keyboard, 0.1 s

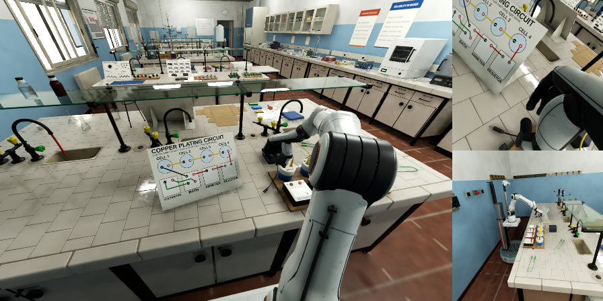R 231 526 623, -10 98 -15, -67 5 74, 7, tips 24 46 155, 25 87 157, 9 61 106, -14 57 94, -30 55 85. Base. Camera 1599, 0 58 81, 100 0 0

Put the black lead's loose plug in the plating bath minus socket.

> f22 w1 q1
